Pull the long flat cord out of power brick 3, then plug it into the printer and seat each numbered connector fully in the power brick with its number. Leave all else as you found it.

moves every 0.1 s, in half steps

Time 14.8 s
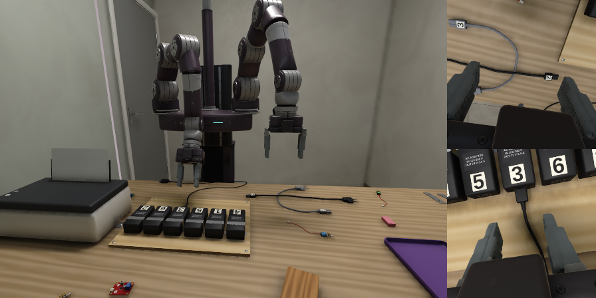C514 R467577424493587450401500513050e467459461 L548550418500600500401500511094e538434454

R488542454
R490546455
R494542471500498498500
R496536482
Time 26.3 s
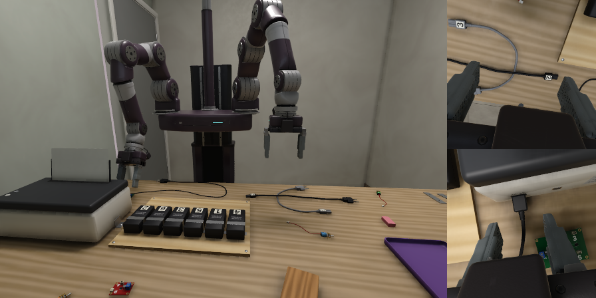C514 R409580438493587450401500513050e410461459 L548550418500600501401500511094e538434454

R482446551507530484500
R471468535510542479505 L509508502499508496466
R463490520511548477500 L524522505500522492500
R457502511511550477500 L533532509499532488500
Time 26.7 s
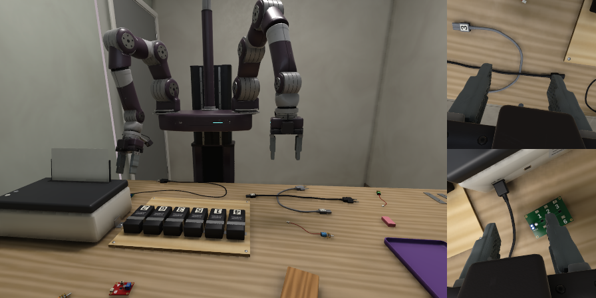C514 R404572446493590458409512541055e405451466 L551552418503600500402502519060e539436453

R453504508512550479500 L533536509499536488500
R450504513512552481500 L531536510500536490500
R448506515513552485500 L527536511498536492500
R445508518513552487500 L520534508499536494500
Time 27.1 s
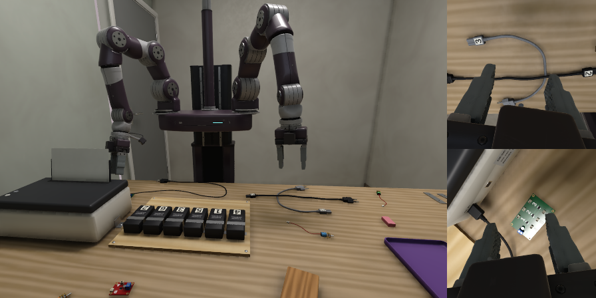C514 R393574449492595469434519573055e398450468 L557560420509600498411509545060e542441450

R441508521515550486500 L512534508499536496500
R438508524516552488500 L508534508498538498500
R434508527514552491500 L500532510498536500500
R429506530515552493500 L494532511497536503500
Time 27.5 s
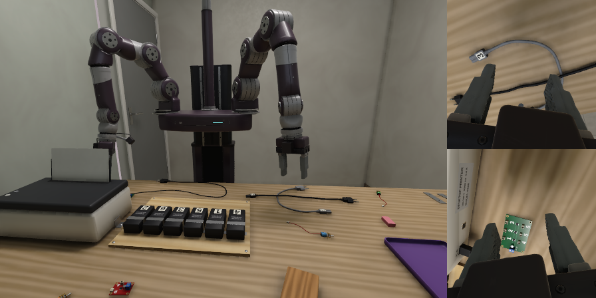C514 R382575453492598481465516592055e390450470 L559567421509599495425510565060e545446447

R423506531515552493500 L490532512497536505500
R419504532515552493500 L487530513498536509500
R415500533513554495500 L481530514498536511500
R410498530514554497500 L475532518499534513500
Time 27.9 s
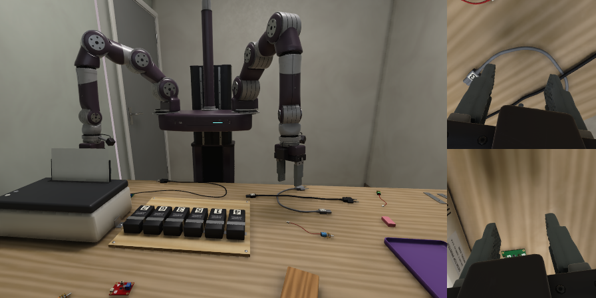C514 R363577461494600496510505599055e378452472 L555575424502600492448508585060e550450440

R408492528512554497500 L472528522499532515500
R411490522508554500500 L469526527498532517500
R415490514507554503500 L465524528498532517500
R423492503505554503500 L461520529498532519500
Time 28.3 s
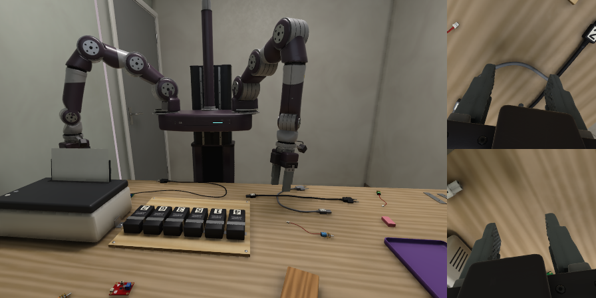C514 R344576466496600505549498587055e372456477 L548582429488599493470503595060e554455436

R433496492500554502500 L458518532500530520500
R443500484496554501500 L457516538501530522500
R450502478494554499500 L458512542499528525500
R458504474492554500500 L458510544499528525500
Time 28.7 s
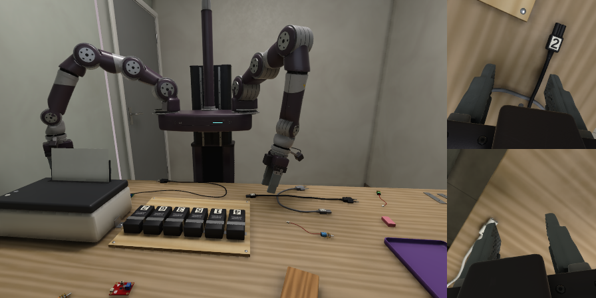C514 R331576463499600505581498559055e367462478 L539585437470595498492500600060e558461435

R461504472492554500500 L456510544499528525500
R466508468492554500500 L465506534500520518500
R472512465494554501500 L483502516500510510500
R481514459498554500500
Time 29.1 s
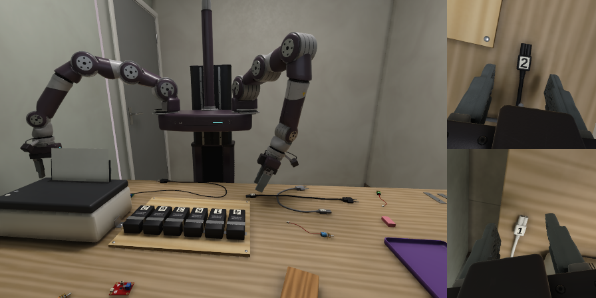C514 R324578457500600501597500526055e364469477 L532586443458591503507500600060e560466434

R493516450498554500500 L502498502
R507516447498550502500
R513516448498544502500
R512510463498530502500 L502500502
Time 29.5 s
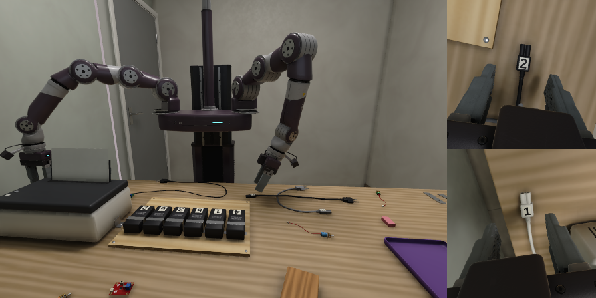C514 R323582445500600500599500483055e365477471 L532586444457590503508500600060e561466434

R509504484498514500500
hold
hold
hold
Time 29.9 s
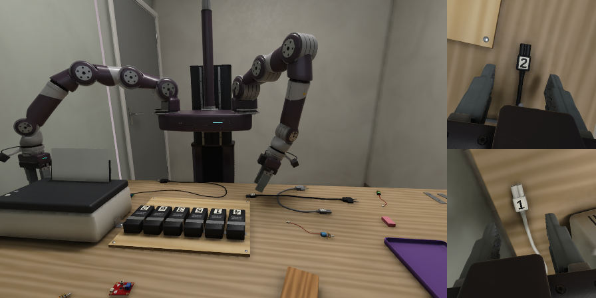C514 R324583443500600500597500477055e366478469 L532586444457590503508500600060e561466434

hold
hold
R502496500
hold
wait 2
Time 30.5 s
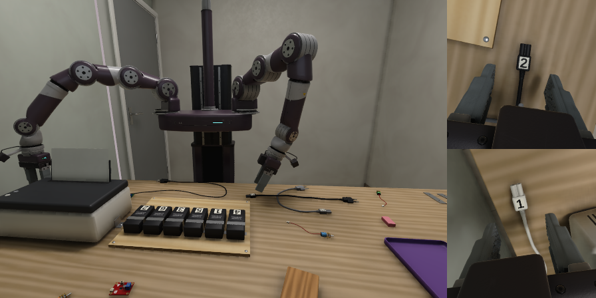C514 R324583442500600500597500477055e366478469 L532586444457590503508500600060e561466434

R503520503500498500492 L489520505499496494480
R503540505500496500485 L481540508498494490500
R501548506500494500500 L485540507500494492500
R501544506 L493530506
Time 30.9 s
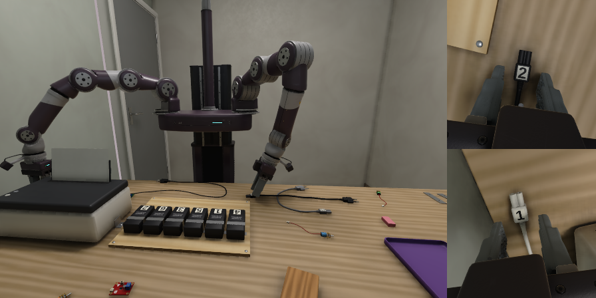C514 R324592443500600500598500480040e365484469 L529594444462593502504500600040e557472431

R501536504500498502500 L497524505
R503526503500498502500 L500518502
R502520502 L502510502
R500516502
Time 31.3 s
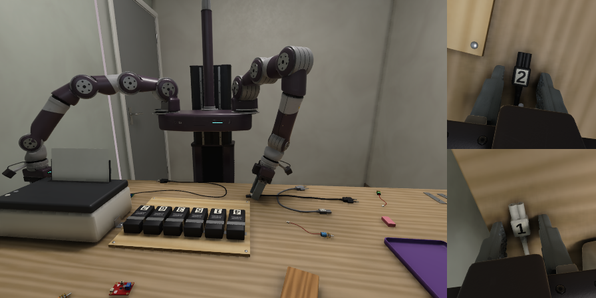C514 R324598444500600500598500481040e365490469 L528596445462593502504500600040e557476430

hold
R502502502
hold
R502502502500500500460 L502506502500500498460
hold
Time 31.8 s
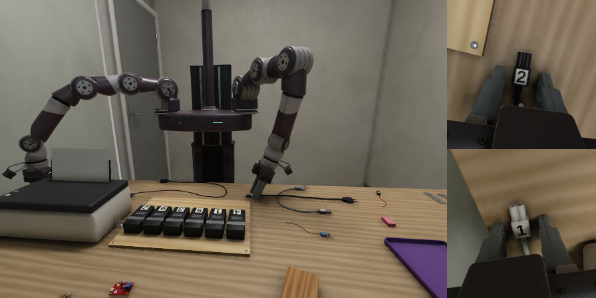C514 R324598444500600500598500481032e365491469 L528597445463593502504500600035e557476430

hold
R500498500 L502500500
hold
hold
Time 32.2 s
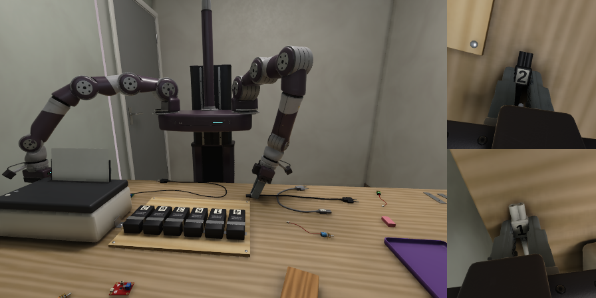C514 R324598443500600500598500481018e365491469 L529597445463593502504500600018e557476430

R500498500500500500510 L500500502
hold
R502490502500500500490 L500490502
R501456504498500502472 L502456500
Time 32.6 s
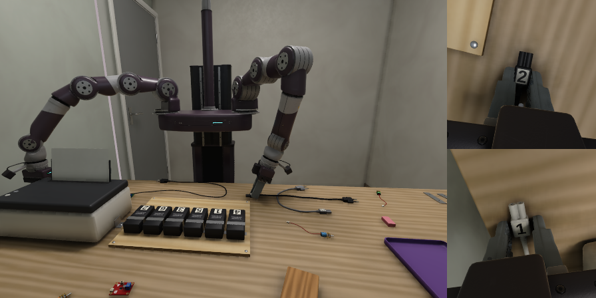C514 R324598443501600501598499481028e365490469 L528596445463593502504500600018e556475430

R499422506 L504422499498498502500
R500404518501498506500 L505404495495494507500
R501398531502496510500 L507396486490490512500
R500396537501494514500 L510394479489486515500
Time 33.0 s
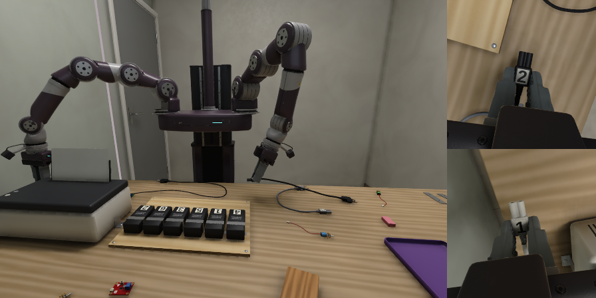C514 R324582446496600500598504483018e367471471 L529579443461592497500503600018e557455438

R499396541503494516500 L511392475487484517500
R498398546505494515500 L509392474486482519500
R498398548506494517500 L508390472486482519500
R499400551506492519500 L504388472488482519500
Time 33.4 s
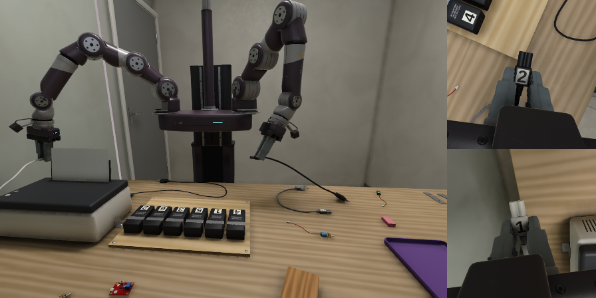C514 R323560455484599502598516487018e375450478 L531556437451586483486512598018e556435454

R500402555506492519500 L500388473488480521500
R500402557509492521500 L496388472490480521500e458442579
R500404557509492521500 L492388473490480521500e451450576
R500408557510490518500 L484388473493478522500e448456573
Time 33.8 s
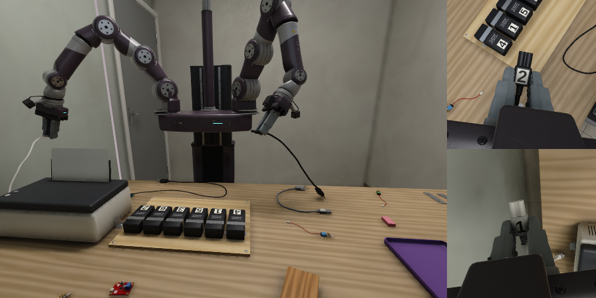C514 R324539466469595505595531495018e386434487 L530532431444577468470517594018e547422472

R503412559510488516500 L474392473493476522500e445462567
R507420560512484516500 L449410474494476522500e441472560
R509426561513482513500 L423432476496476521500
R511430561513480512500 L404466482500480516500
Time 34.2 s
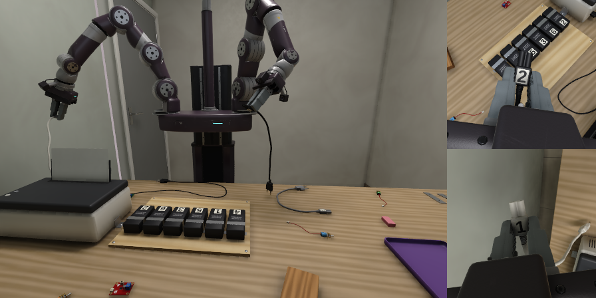C514 R325519480455589508589544510018e399423497 L519510424441566453448514585018e535415485

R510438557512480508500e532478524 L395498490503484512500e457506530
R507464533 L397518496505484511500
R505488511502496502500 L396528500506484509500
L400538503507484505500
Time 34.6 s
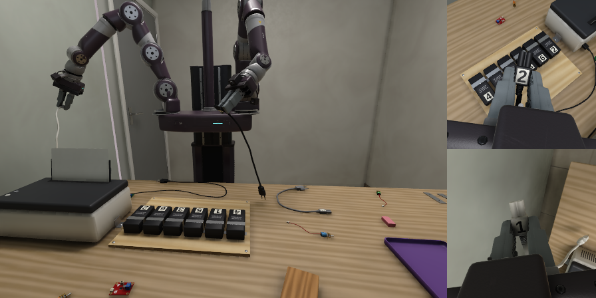C514 R327511488451587508586546520018e406418502 L496513423443563448437507577018e527417488

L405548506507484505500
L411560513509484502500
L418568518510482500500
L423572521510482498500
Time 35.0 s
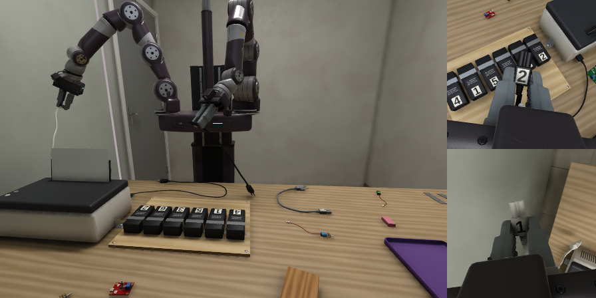C514 R327511487451587508586546521018e406418502 L477526425450566445427502568018e517423480

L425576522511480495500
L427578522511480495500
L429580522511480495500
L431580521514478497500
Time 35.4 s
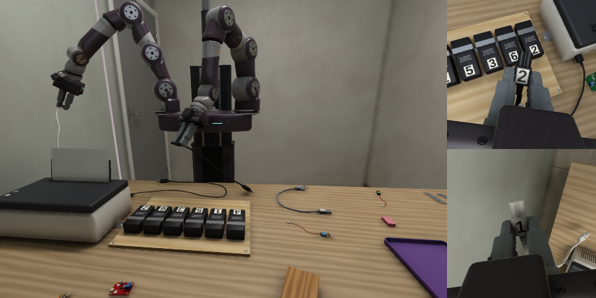C514 R327511487451587508586546521018e406418502 L461543429462573443417500556018e496434474

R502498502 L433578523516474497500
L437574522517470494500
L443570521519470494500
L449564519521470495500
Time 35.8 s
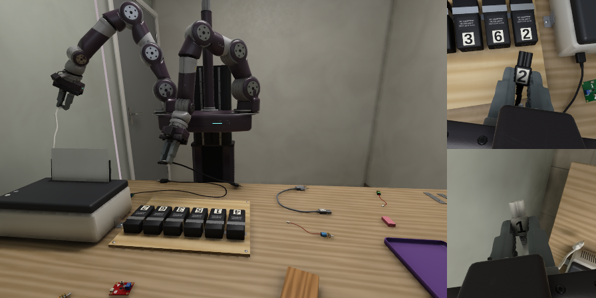C514 R326511488451587508586546521018e406418502 L447559433478581445407499536018e477446474

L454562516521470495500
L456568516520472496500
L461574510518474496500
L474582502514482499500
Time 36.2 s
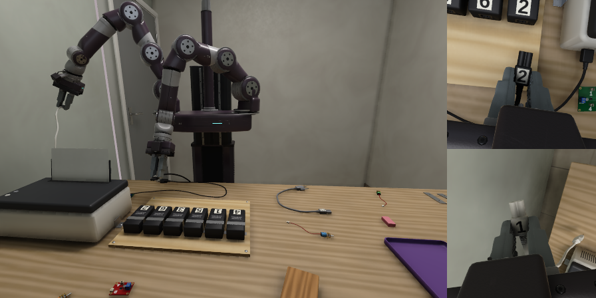C514 R327511487451587508586546521018e406418502 L439573435492588453401500517018e463459472

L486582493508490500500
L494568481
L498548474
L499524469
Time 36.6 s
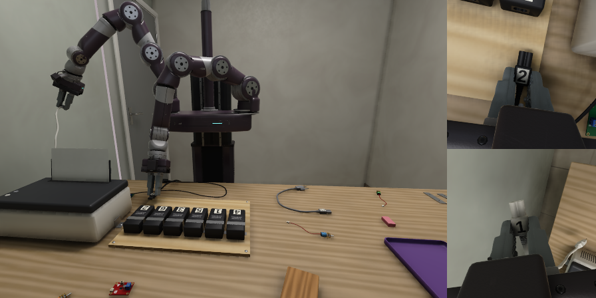C514 R327511487451587508586546521018e406418502 L435590432496591458400500510018e459473467

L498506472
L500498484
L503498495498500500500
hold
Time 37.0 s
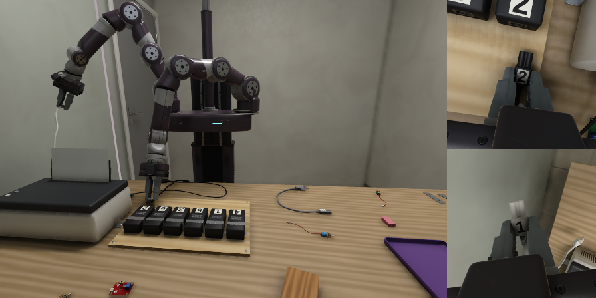C514 R327511487451587508586546521018e406418502 L435591428495590458401500510018e459475465

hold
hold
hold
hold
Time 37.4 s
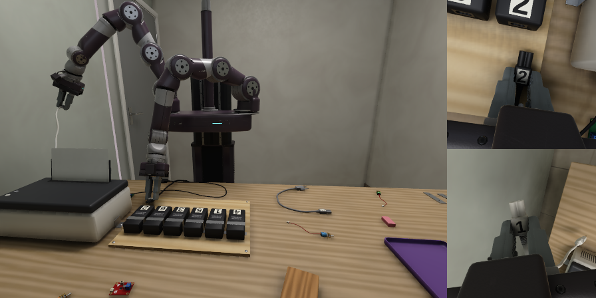C514 R327511487451587508586546521018e406418502 L435591428496590457401500510018e459475465

L505498503
hold
hold
hold
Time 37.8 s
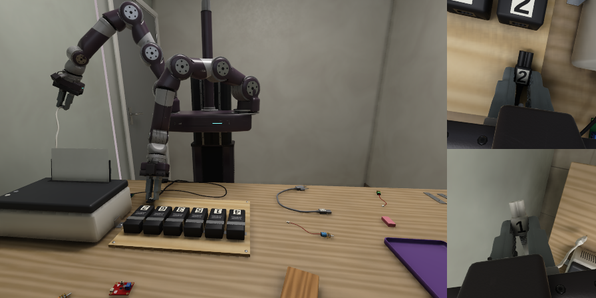C514 R327511487451587508586546521018e406418502 L435591428496590457401500510018e459474465

hold
hold
hold
hold
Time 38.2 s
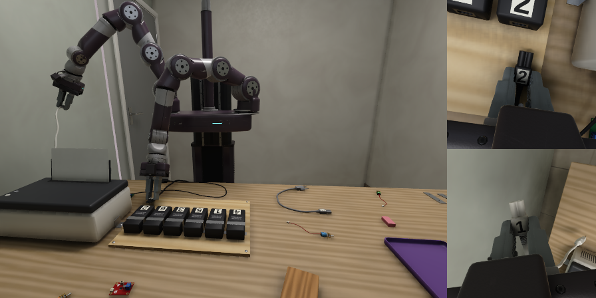C514 R327511487451587508586546521018e406418502 L435591428496590457401500510018e459474465

hold
L502498500502500500500
L508500490508502498500
L514502479516502499500
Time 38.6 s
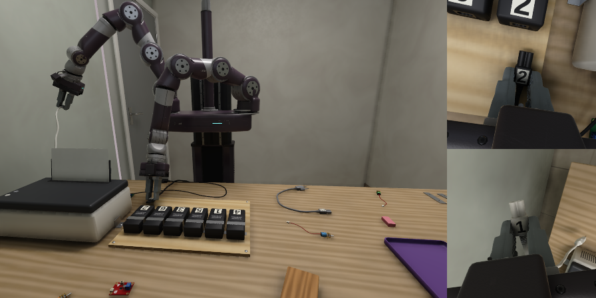C514 R326511488451587508586546521018e406418502 L436591427496591460401501511018e460474463

L516504472520502498500
L515504474518502498500
L507500486510502500500
L503498495
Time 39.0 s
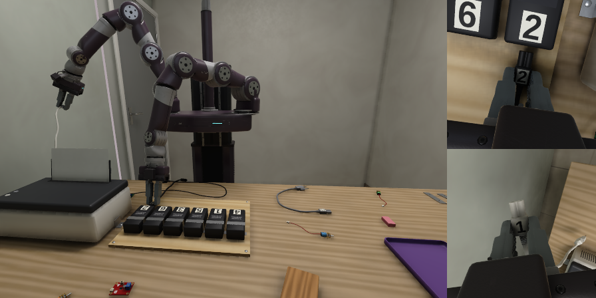C514 R327511487451587508586546521018e406418502 L438592422497596472401501512018e463474456

hold
hold
hold
hold
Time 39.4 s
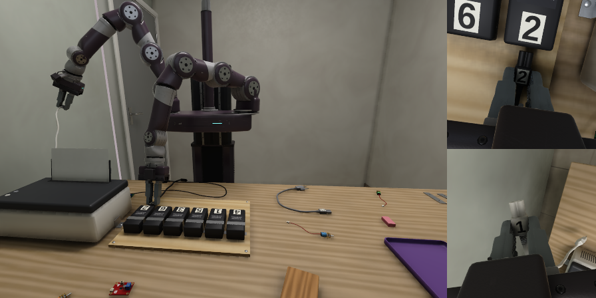C514 R326511487451587508586546521018e406418502 L438592422497596472401501512018e463474456

hold
hold
hold
hold
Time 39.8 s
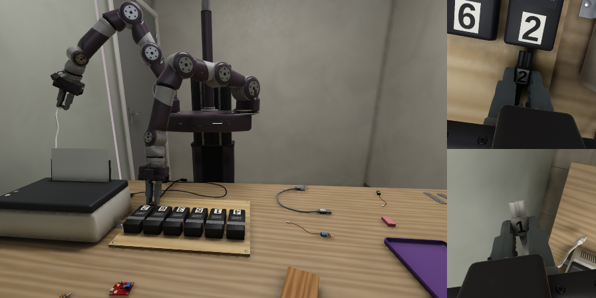C514 R327511487451587508586546521018e406418502 L438592422497596472401501512018e463474456

hold
hold
hold
hold
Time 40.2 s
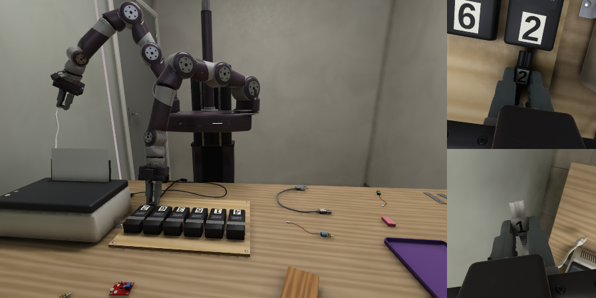C514 R327511487451587508586546521018e406418502 L438592422497596472401501512018e463474456

hold
hold
hold
hold
hold
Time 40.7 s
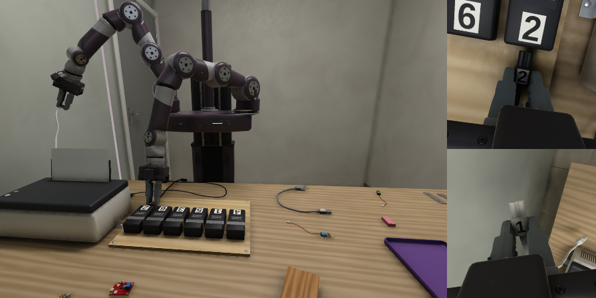C514 R327511487451587508586546521018e406418502 L438592422497596472401501512018e463474456

hold
hold
hold
hold
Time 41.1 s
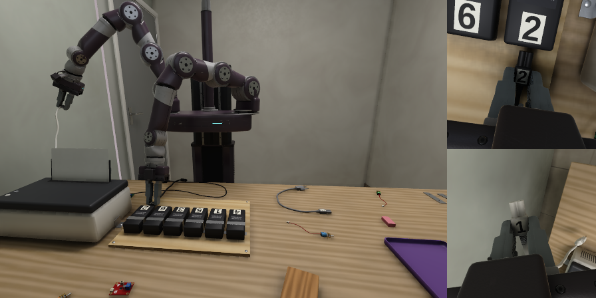C514 R327511487451587508586546521018e406418502 L438592422497596472401501512018e463474456

hold
L501498496
L502498489
L501498485
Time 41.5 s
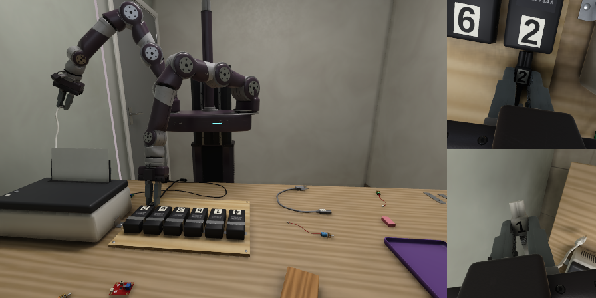C514 R326511487451587508586546521018e406418502 L438592421497596472401501512018e463474455

L501498485
hold
hold
L501498496
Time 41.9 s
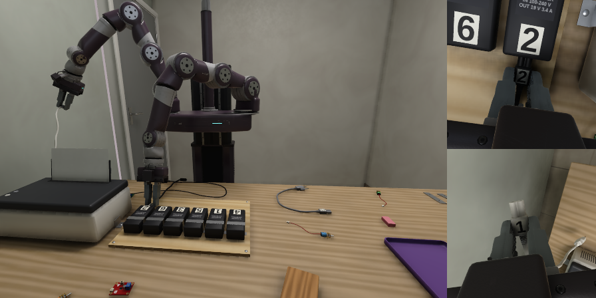C514 R326511488451587508586546521018e406418502 L438593420497596472401501512018e464475454

hold
hold
hold
L499496488
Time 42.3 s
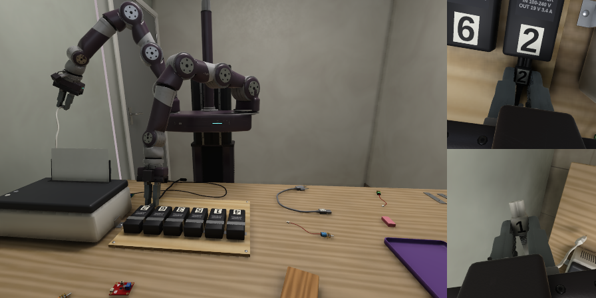C514 R327511488451587508586546521018e406418502 L438593419497596472401501512018e464475454

L500496480
L498498474
L498498472
L498498474498498500500
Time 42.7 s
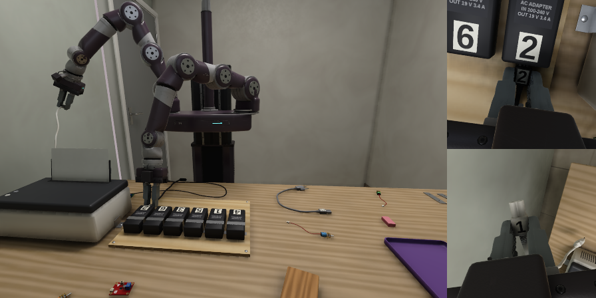C514 R327511488451587508586546521018e406418502 L437592418497596473401501513018e464476452

L499496476498496502500
L500498482494500501500
L500498482492502500500
hold
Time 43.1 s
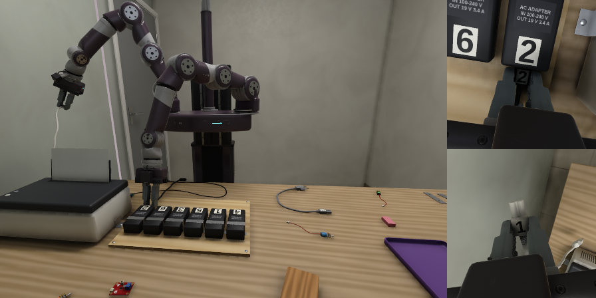C514 R326511488451587508586546521018e406418502 L437592417497596473401501513018e464476452

L500498482498500502500
hold
L499498484
L501498494
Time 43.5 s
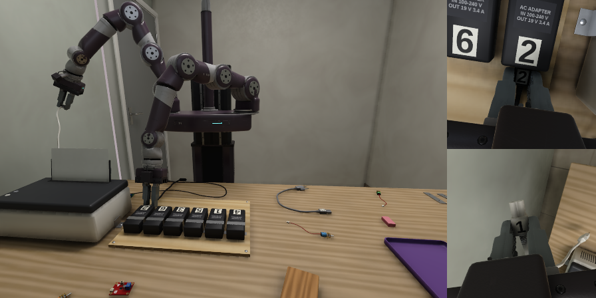C514 R327511488451587508586546521018e406418502 L437592417496596474401500513018e465476452

L502498502
L503498503
hold
hold
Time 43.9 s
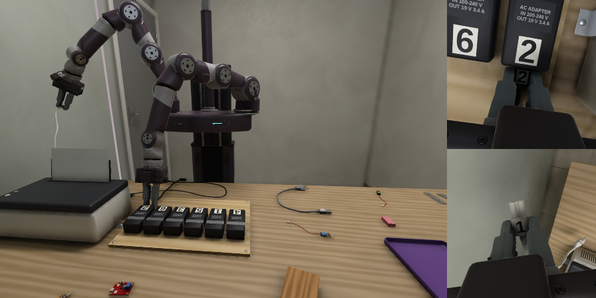C514 R326511487451587508586546521018e406418502 L437592417496596472401500512018e464475453

hold
hold
hold
hold
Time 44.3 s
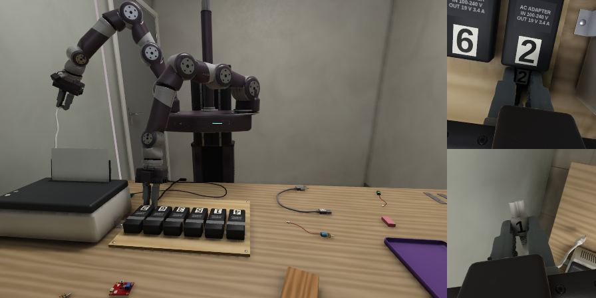C514 R326511487451587508586546521018e406418502 L437592417496596472401500512018e464475453

hold
hold
hold
hold
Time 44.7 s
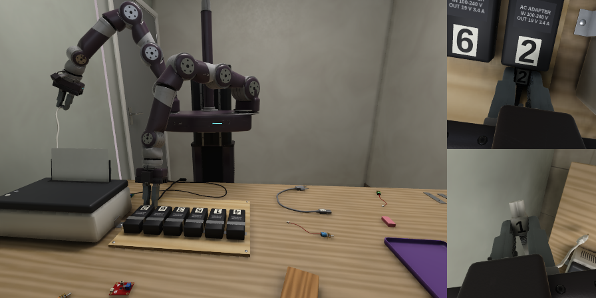C514 R326511487451587508586546521018e406418502 L437592417496596472401500512018e464475453

hold
hold
hold
hold
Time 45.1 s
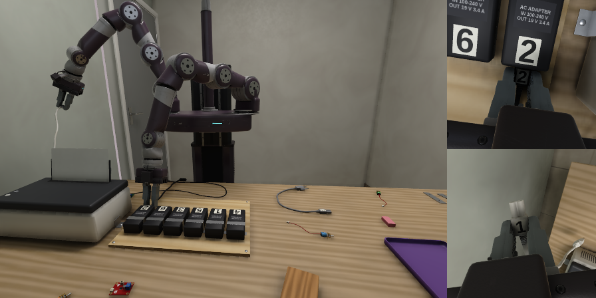C514 R326511487451587508586546521018e406418502 L437592417496596472401500512018e464475453

hold
hold
hold
hold
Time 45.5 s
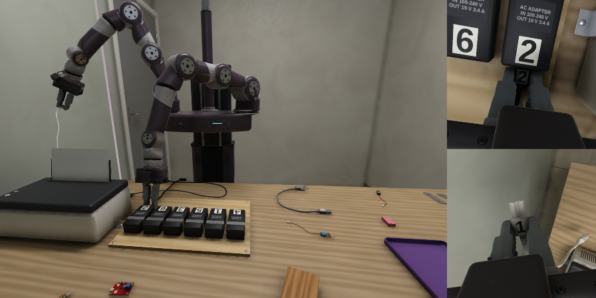C514 R326511487451587508586546521018e406418502 L437592417496596472401500512018e464475453

hold
hold
hold
hold
